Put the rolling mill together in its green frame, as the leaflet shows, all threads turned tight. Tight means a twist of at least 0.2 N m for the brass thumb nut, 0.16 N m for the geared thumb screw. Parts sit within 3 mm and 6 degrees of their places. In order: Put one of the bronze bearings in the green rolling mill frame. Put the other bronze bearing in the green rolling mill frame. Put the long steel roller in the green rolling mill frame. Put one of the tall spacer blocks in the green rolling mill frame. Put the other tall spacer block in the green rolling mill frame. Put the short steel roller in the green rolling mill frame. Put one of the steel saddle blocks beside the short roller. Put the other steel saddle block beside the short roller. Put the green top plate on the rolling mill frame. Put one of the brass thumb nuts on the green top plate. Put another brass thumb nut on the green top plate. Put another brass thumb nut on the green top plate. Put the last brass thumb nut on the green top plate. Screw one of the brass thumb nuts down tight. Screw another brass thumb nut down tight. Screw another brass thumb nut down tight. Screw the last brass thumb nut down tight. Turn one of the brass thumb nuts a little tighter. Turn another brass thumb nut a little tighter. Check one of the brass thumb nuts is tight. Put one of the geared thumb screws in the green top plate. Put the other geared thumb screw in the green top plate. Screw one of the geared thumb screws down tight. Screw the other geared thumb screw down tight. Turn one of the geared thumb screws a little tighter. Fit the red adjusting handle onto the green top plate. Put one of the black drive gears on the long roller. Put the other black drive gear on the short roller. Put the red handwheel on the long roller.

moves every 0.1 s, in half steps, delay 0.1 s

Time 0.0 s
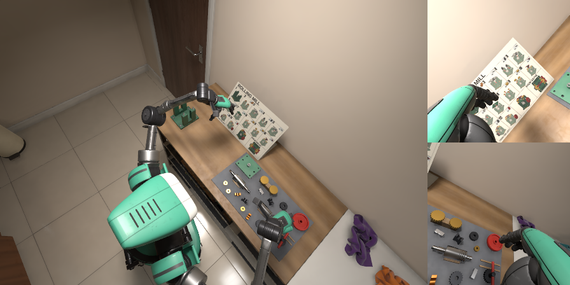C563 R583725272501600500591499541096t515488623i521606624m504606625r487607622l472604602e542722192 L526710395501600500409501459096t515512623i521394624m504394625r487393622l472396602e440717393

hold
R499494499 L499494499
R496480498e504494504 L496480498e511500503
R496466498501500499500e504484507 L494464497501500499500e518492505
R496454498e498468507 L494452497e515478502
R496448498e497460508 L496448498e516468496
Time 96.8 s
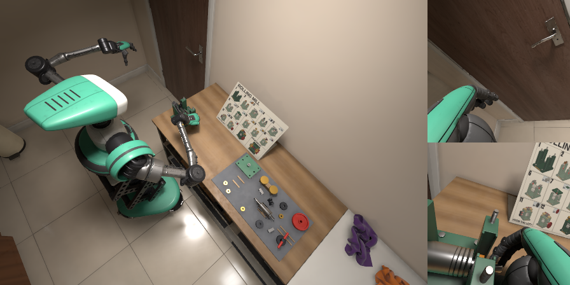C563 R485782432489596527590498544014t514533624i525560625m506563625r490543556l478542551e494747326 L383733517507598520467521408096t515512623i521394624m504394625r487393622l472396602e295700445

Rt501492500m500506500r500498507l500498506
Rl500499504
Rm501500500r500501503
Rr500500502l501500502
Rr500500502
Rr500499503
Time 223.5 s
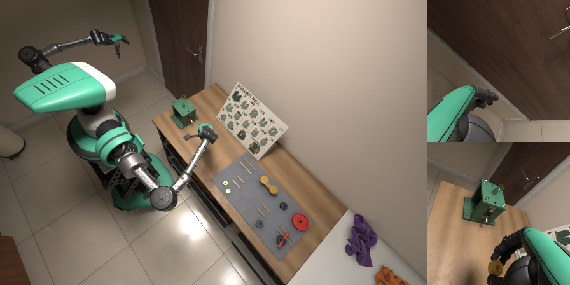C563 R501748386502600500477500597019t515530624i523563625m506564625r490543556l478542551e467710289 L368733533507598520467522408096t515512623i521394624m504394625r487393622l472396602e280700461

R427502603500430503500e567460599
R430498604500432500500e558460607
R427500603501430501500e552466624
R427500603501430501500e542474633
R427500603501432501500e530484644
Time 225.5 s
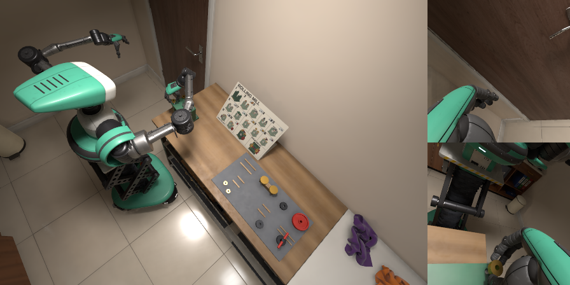C563 R456755451501600502402502482019t514529624i524563625m506564625r490543556l478542551e479701376 L368733533507598520467521408096t515512623i521394624m504394625r487393622l472396602e280700461

R500506500
R500506500
R500506500
R499508499
R499508499
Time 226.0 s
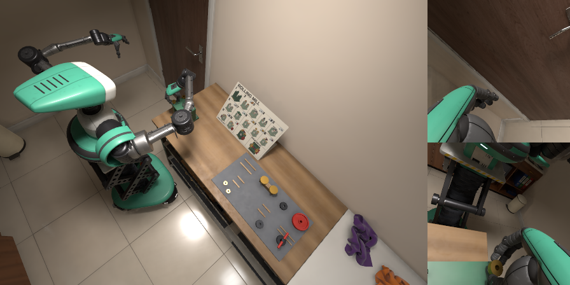C563 R457757451502600502402502482019t514529624i524563625m506564625r490543556l478542551e479702376 L368733533507598520467521408096t515512623i521394624m504394625r487393622l472396602e280700461

R500508500
R500506500
R500504500
hold
hold
R500500500499544499500e517492465
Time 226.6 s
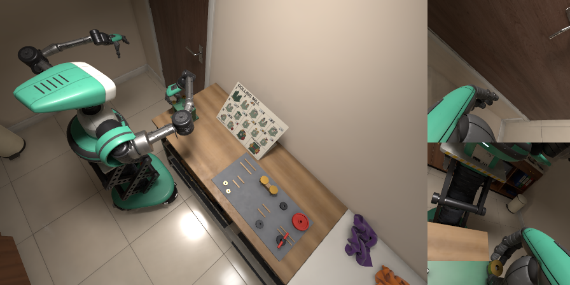C563 R457759451502600502402502482019t514529624i524563625m506564625r490543556l478542551e480703376 L368733533507598520467522408096t515512623i521394624m504394625r487393622l472396602e280700461

R500500500499586499500e531482428
R501500499500604500500t502510498
R501500499500606500500t502511497i499495498m500495498e523466416
R500500497500606500500t503512497m500494498
R499500499501604501500i499494498m500493498e498432436
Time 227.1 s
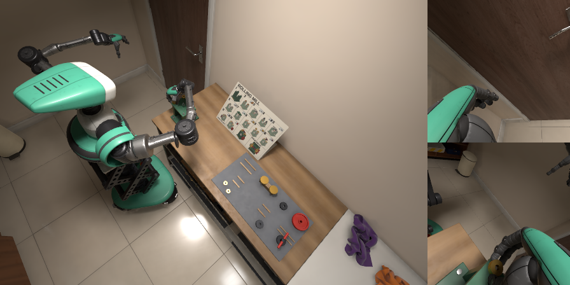C563 R457759451503600499418503557019t514530624i524563625m506564625r490543556l478542551e485698361 L368733533507598520467522408096t515512623i521394624m504394625r487393622l472396602e280699461

R499498499501596501500
R499498499500588500500
R497500500501578499500e439378516
R497500500501570499500
R499500499500564500500e395380551
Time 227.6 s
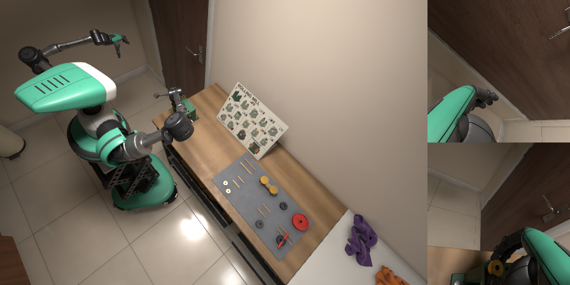C563 R456758451501600499485501599018t514530624i524562625m506564625r490543556l478542551e479675354 L368733533507598520467521408096t515512623i521394624m504394625r487393622l472396602e280700461

R499500499499562499500e396408553
R500500497499564499500e436452537
R500500497499568499500e489498521
R500500500499572499500e519524518
R500500500499584499500e523536531
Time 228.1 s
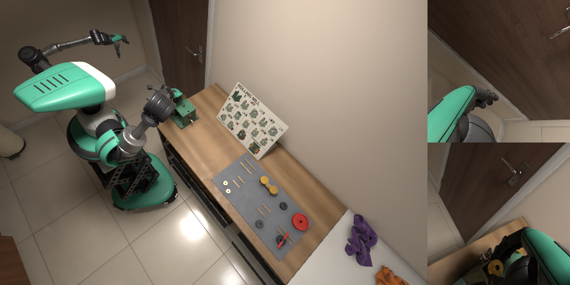C563 R456758451499600498543502590018t514530624i524563625m506564625r490543556l478542551e461658363 L368733534507598520467521408096t515512623i521394624m504394625r487393622l472396602e280700461

R499500501500596497500t504512497e522548548
R499500501500604497500e526568560
R499500501499606499500e527584565
R499500501497606500500e509578571
R499500501497602500500
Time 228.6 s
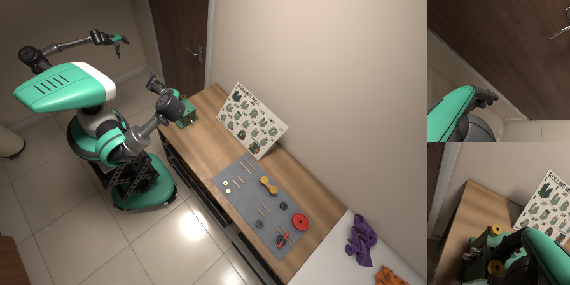C563 R456758451498600500595502532018t515530624i524563625m506564625r490543556l478542551e468673375 L368733533507598520467522408096t515512623i521394624m504394625r487393622l472396602e280700461

R499500501499568499500
hold
hold
hold
Rt503510498i499495499m500495498
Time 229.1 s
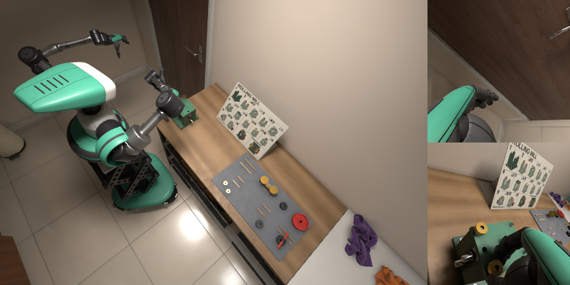C563 R456759451498600500599502483018t515530624i524563625m506564625r490543556l478542551e466679384 L368733533507598520467522408096t515512623i521394624m504394625r487393622l472396602e280700461

Rt501504499i500498499m500498499
Rt500499500i500501500m500501500
Ri500501500m500501500
Rt500498500i500502500m500501500
Rt500498500i500502500m500502500
Rt500495500i500505500m500505500r500499501l500500501
Rt500494500i500506500m500507499r500498504l501498503
Rm500505500l501497504
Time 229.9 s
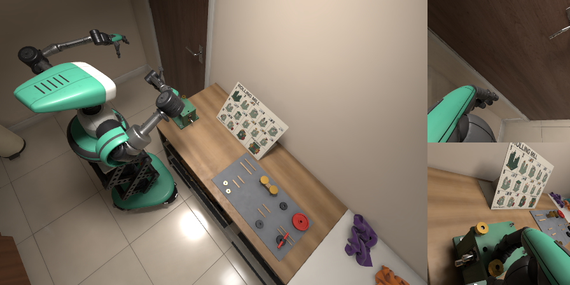C563 R456759451498600500599502483028t514525624i524568625m507569626r490543556l478542551e466679384 L368733533507598520467521408096t515512623i521394624m504394625r487393622l472396602e280700461

Rm500502500r500498506l500499503
R501496499t501499500i499501500r500500504l500499502
R501478499r500500502l500500502
R504456493r500500502
R521448470r500499503l500500502
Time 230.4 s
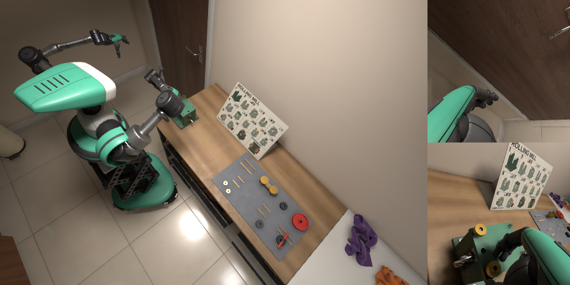C563 R456757451498600500599502483035t515522624i524571625m507573625r490541563l478540556e466679384 L368733533507598520467521408096t515512623i521394624m504394625r487393622l472396602e280700461

R539450442r500500502e528468430
R554454420r500500502l500500502e534468408
R560456409500498500500e535474394
R563458406l501500501e531484387
R561460407l501500501e525492383
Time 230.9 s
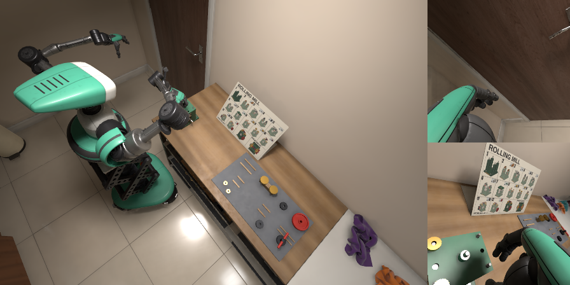C563 R468743433498600501599502484035t515522624i523571625m507573625r490540566l478540559e473671364 L368733533507598520467521408096t515512623i521394624m504394625r487393622l472396602e280700461

R563462406499498499500e520502380
R564466405e513512379
R564474402e507526379
R564482402497498500500e503540380
R567490402e496552381
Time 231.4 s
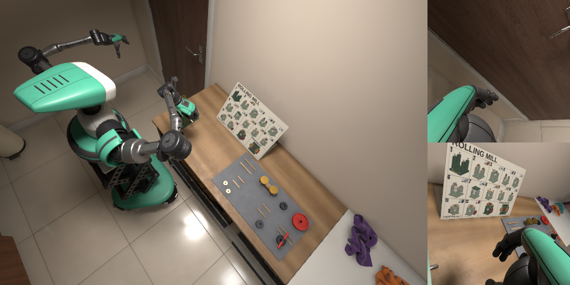C563 R485734408499600501599501486035t515522624i523571625m507572625r490540566l479540559e478673331 L368733533507598520467521408096t515512623i521394624m504394625r487393622l472396602e280700461

R567496402499498499500e489564385
R564500402e484582392
R564498402e479596404
R567500402499498499500
R569502401
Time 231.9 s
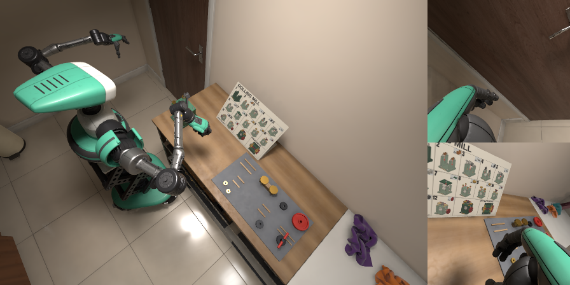C563 R502734381499600501599501488035t515522624i523572625m507572625r490540566l479540559e475693301 L368733533507598520467521408096t515512623i521394624m504394625r487393622l472396602e280700461

R567506402
R566516403497500497500
R564534408497498497500
R560552412
R555568419
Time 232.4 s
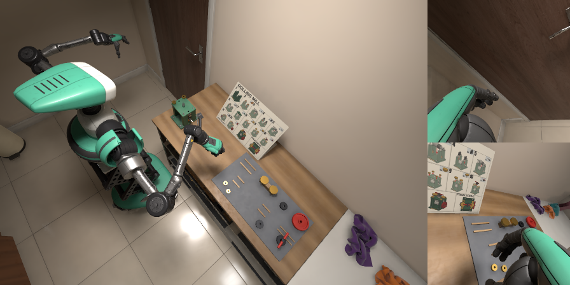C563 R520739356500600500599501490035t515522624i523572625m507572625r490540566l479540559e463717286 L368733533507598520467521408096t515512623i521394624m504394625r487393622l472396602e280700461

R552576424
R551582428499498499500
R549584430e458536484
R549584430e465530489
R549582430500500497500e471522492
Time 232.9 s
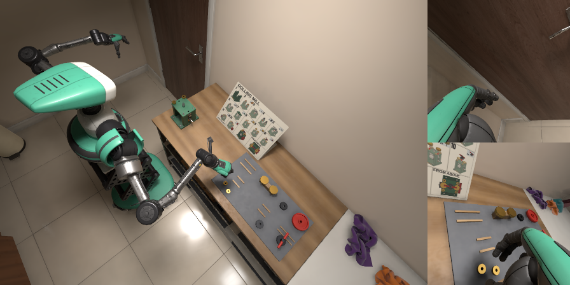C563 R533760336499600500600501491035t515522624i523572625m507572625r490540566l479540559e451729279 L368733533507598520467521408096t515512623i521394624m504394625r487393622l472396602e280700461

R548578431e478516494
R543570438
R534558449
R527542461500498497500
R515524478
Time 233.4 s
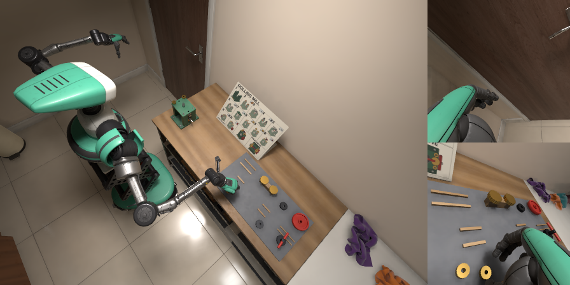C563 R543778321500600500600500491035t515522624i523572625m507572625r490540566l479540559e446732278 L368733533507598520467521408096t515512623i521394624m504394625r487393622l472396602e280700461

hold
hold
hold
R501518501
R501536501e506484497
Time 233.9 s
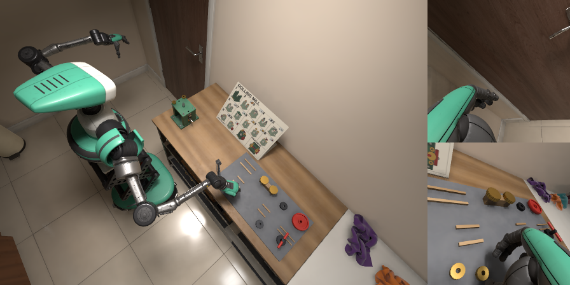C563 R545780319501600500600499492035t515522624i523572625m507572625r490540566l479540559e446732278 L368733533507598520467522408096t515512623i521394624m504394625r487393622l472396602e280700461

R501544499501502501500e510472496
R500540500e511472498
R500532500e511480500
R500524500e508484500
R500514500
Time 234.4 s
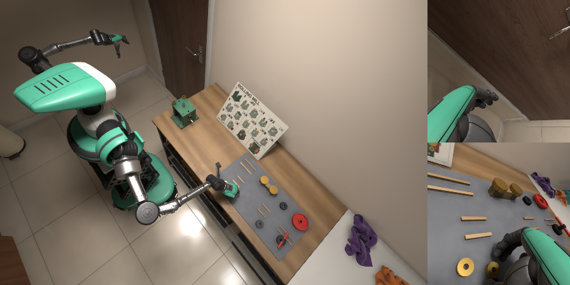C563 R545791319500600500600500491035t515522624i523572625m507572625r490540566l479540559e448727277 L368733533507598520467522408096t515512623i521394624m504394625r487393622l472396602e280700461

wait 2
Rt500503500i500498500m500497500
Rt500505500i500496500m500495500
Rt500505500m500495500
Rt500504500i500496500m500495500
Rt500504500i500496500m500495500
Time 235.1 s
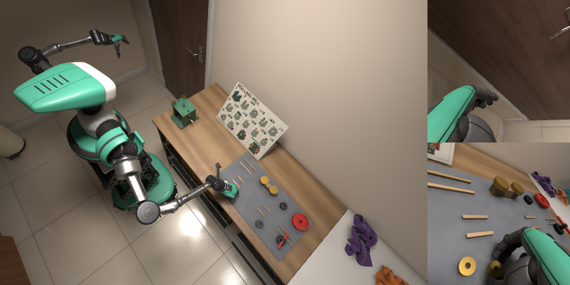C563 R545792319500600501600500491028t515525624i523568625m507568625r490540566l479540559e449726277 L368733533507598520467521408096t515512623i521394624m504394625r487393622l472396602e280700461

Rt500505500i500496500m500495500
Rt500505500i500496500m500495500
Rt500500499i500496501m500499500
Rt500503499i501500500m500498499
Rt500509498i500498499m500496498r500500499l500500499
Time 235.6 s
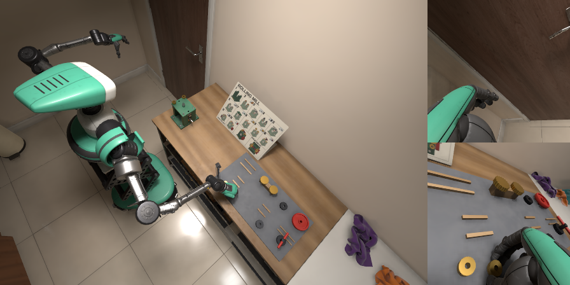C563 R545792319500600501600500491021t515527625i524563626m507563626r490540566l479540559e449726277 L368733533507598520467521408096t515512623i521394624m504394625r487393622l472396602e280700461

Rt501514497i499497498m499494498r500500497l500500497
Rt501515496i499495498m499493497
Ri499494498r500500497l501500498
Rr500500497l501501498
Rr500500497l501501498
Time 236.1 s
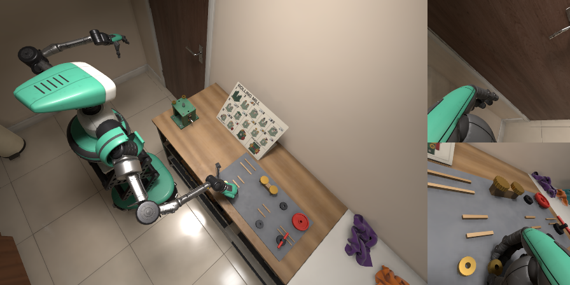C563 R545792319500600501600500491018t515530624i524564625m506563625r490540563l479540556e449726277 L368733533507598520467521408096t515512623i521394624m504394625r487393622l472396602e280700461

Rr500500497l500500498
Rr500500497l500500498
R499496501
R498476504500496500500r500501498l500501498
R494456511500490500500e495486494
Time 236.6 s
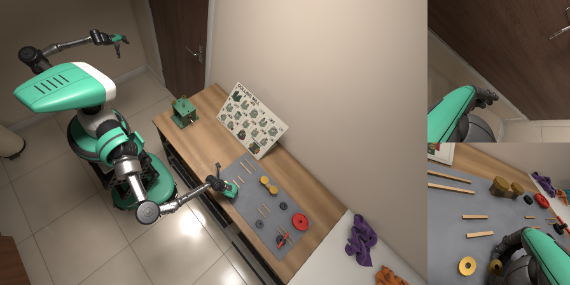C563 R545791319500600501600500492018t515530624i524564625m506563625r491540559l479540553e449726277 L368733533507598520467521408096t515512623i521394624m504394625r487393622l472396602e280700461

R478454535500468500500
R461462561500444500500r499501499l500501499
R449468577500430500500
R446470586500422500500e490500495
R444472587500420500500r500501499e501502501
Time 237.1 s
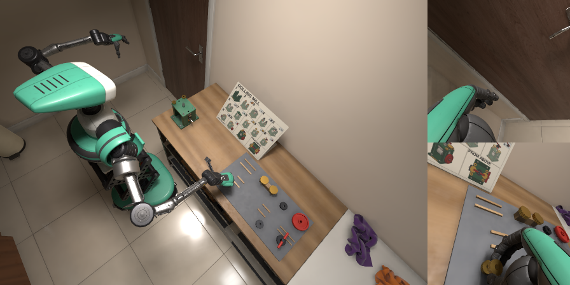C563 R536781333501600500594500534018t515530624i524564625m506563625r490542557l478542551e445723275 L368733533507598520467522408096t515512623i521394624m504394625r487393622l472396602e280700461

R444470587501418501500e514496506
R443470588501418501500e522494509
R443470588501418501500e533494515
R443470588501420501500
R444470587501420501500
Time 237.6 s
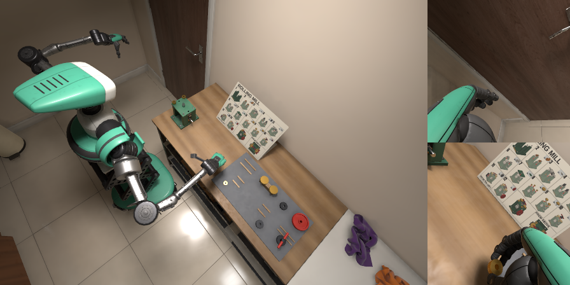C563 R521773356501600499546500589018t515530624i524564625m506563625r490542556l478542551e449722277 L368733533507598520467522408096t515512623i521394624m504394625r487393622l472396602e280699461

R446470589501418501500
R446470589501418501500
R443470588501420501500
R443470588499420501500
R443472588499418501500
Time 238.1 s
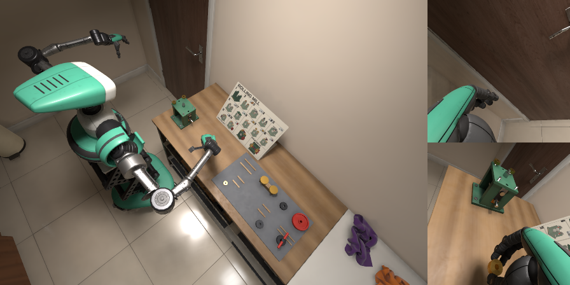C563 R506765379501600500474500597018t515530624i524564625m506563625r490542556l478542551e465713287 L368733533507598520467522408096t515512623i521394624m504394625r487393622l472396602e280699461

R443472588501420501500
R442470587501420501500e558446604
R443470586500420500500e551448614
R444470587500422500500e542458625
R442472587500422503500e532468634
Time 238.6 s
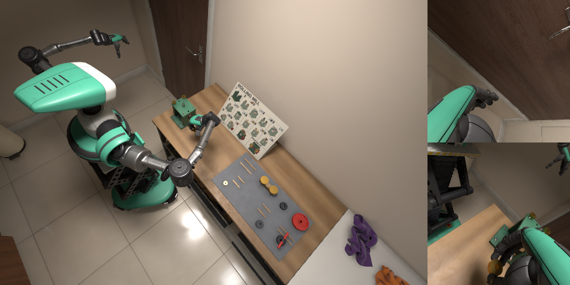C563 R491758403502600500415502553018t515530624i524564625m506563625r490542556l478542551e482699313 L368733533507598520467522408096t515512623i521394624m504394625r487393622l472396602e280700461

R442472587499420501500e519474641
R443472586500420500500e505480637
R446474583500426500500e492486636
R451480573500434500500e483494620
R464504552500452500500e483504584
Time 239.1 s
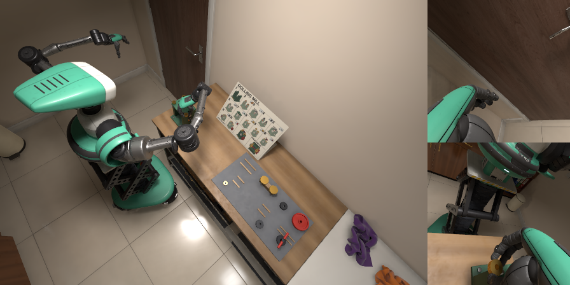C563 R477751425501600500401501484018t515530624i524564625m506563625r490542556l478542551e486692350 L368733533507598520467522408096t515512623i521394624m504394625r487393622l472396602e280699461

R479526530501470499500t500512497i498493498r500501499e488508552
R492522512
hold
R501500499501500501500
hold
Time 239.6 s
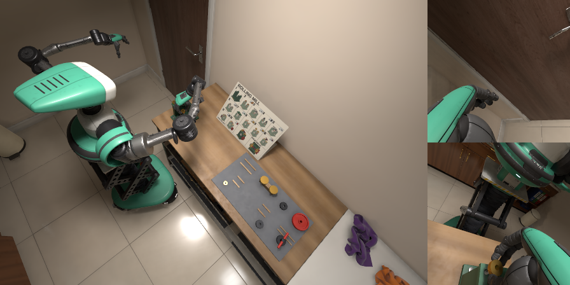C563 R473754431502600500406502466018t514530624i523563625m506563625r490543556l478542551e483694363 L368733533507598520467522408096t515512623i521394624m504394625r487393622l472396602e280700461

hold
R500504500
R503510500
R503510500
R501508501
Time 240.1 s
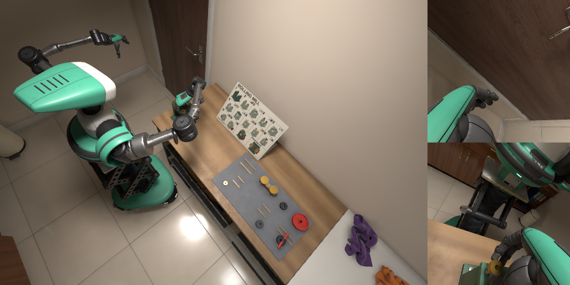C563 R473755431501600501406501466018t514530624i523563625m506563625r490543556l478542551e484694363 L368733533507598520467521408096t515512623i521394624m504394625r487393622l472396602e280700461

R500506500
R500506500
R499506499
R499508499
R500508500
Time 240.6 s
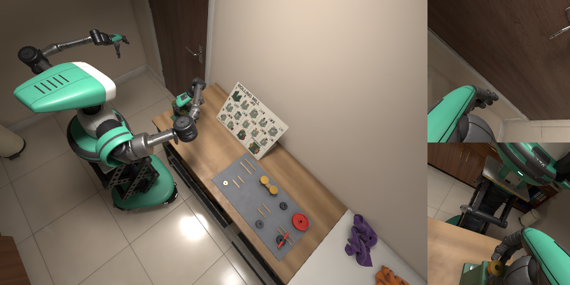C563 R473757431501600501406501466018t514530624i523563625m506563625r490543556l478542551e484695363 L368733533507598520467521408096t515512623i521394624m504394625r487393622l472396602e280700461

R500506500
R500506500
hold
R500502500
hold
hold
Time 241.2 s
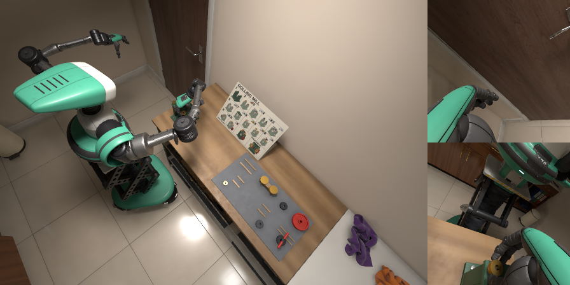C563 R473759431501600501406501466018t514530624i523563625m506563625r490543556l478542551e484696364 L368733533507598520467522408096t515512623i521394624m504394625r487393622l472396602e280700461

R501502499499544499500e508494465 Le500500500
R501500499500586497500
R501500499501604499500t502513496m501494498e516490409
R501500499500606500500
R501500499501608501500
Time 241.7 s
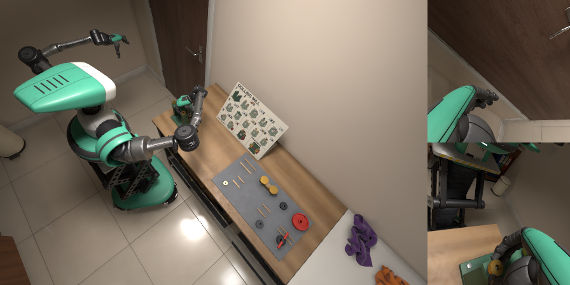C563 R473759431503600500403503523018t514530624i523563625m506563625r490543556l478542551e486695352 L368733533507598520467521408096t515512623i521394624m504394625r487393622l472396602e280700461

R501500499501608501500
R500500497501606501500
R500500497501600501500
R500500497501588501500t503512497i499493498e477444464
R500500497500578500500
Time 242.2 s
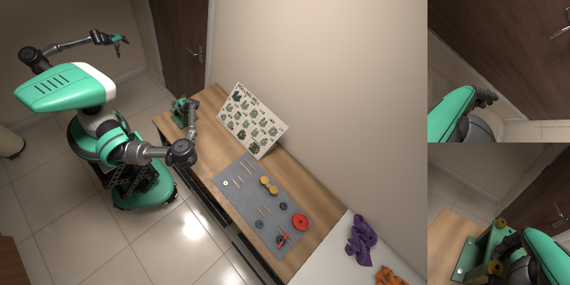C563 R473759431500600499461501592018t514530624i523563625m507563625r490543556l478542551e485689331 L368733533507598520467521408096t515512623i521394624m504394625r487393622l472396602e280700461

R500500497500572500500
R500500497500566500500e465428519
R499500499500562500500e480458516
R497502497499560499500e498496510
R497502497500568500500e514524512
